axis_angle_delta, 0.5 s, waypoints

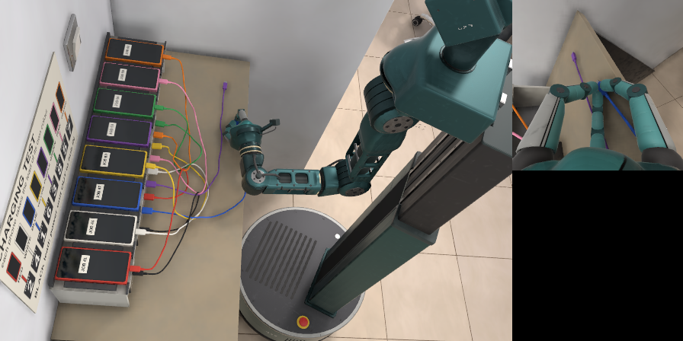R 416 -75 18, 49 -69 -54, -31 44 -84, 7, tips 0 -8 149, 12 7 151, -12 7 151. Base. Camera 205 733 1228, 7 -49 -87, -89 -41 17

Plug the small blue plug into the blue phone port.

position: 0.0 0.1 4.5; rotation: -0.52 -0.70 0.49 0.4; gripper: 0.0; thumb: 0.0 0.0 0.0; index: -0.7 -0.4 -0.4; middle: 0.7 -0.5 -0.4
base: 0.0 0.0 0.0
